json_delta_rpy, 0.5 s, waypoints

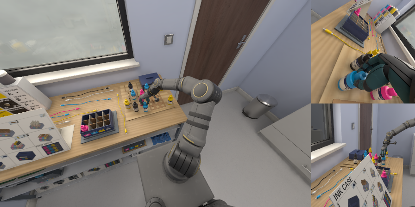R 509 44 97, 0 0 -100, 42 91 0, 16, tips 13 23 104, 20 51 105, 5 52 105. Base. Camera 12 133 711, 59 -21 -78, -33 -94 0

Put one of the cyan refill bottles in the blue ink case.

{"arm": {"position": {"x": 0.6, "y": 10.6, "z": 100.2}, "grip": 0.00, "thumb": {"thumb_x": 1.6, "thumb_y": 14.6, "thumb_z": -3.8}, "index": {"index_x": -1.3, "index_y": -8.4, "index_z": -2.0}, "middle": {"middle_x": -0.7, "middle_y": -5.5, "middle_z": -2.7}}, "base": {"forward": 0.0, "left": 0.2, "turn_left": 0.0}}
